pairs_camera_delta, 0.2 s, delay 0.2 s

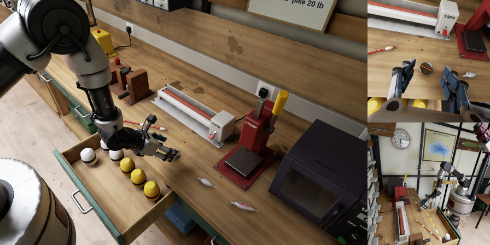R -63 98 863, 54 25 81, 62 53 -57, 75. Camera 1616, 0 -73 -68

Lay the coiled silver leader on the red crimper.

position x=+4 y=+3 z=+8 rotation rx=+0.2 ry=+0.0 rz=+0.1 grip=-3
